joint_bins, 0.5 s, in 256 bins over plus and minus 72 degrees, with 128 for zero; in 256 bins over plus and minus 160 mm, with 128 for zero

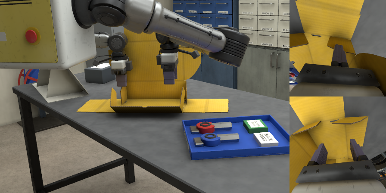R joints 49 51 -61 114 65 -95 -43, 452 -254 127, 1 0 -100, -99 -15 -1, 66. L joints 70 12 -92 86 71 -83 -7, 503 -23 88, 0 0 -100, 99 14 0, 0. Torso joints 381. Base. Camera -908 -695 484, 89 36 -28, 36 -93 -7

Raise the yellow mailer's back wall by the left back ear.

120 138 128 127 126 138 120 179 128 128 128 128 128 128 128 3 128 128 128 128
